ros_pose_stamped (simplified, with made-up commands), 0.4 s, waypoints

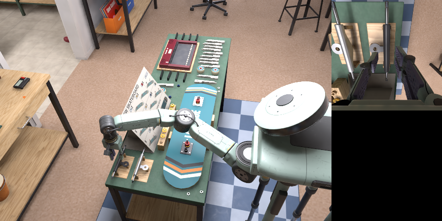R 874 13 100, 0 0 -100, 100 0 0, 37. Base. Camera 336 786 1346, 21 -66 -72, -97 -24 -7
pose: {position: {x: 0.8741, y: 0.0128, z: 0.0998}, orientation: {x: 0.708, y: 0.706, z: 0.000, w: 0.001}}
gripper: {position: 0.0368}
base: {forward: 0.0000, left: 0.0000, turn_left: 0.000}

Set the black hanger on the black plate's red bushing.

pose: {position: {x: 0.8745, y: 0.0095, z: 0.0579}, orientation: {x: 0.703, y: 0.711, z: -0.001, w: -0.003}}
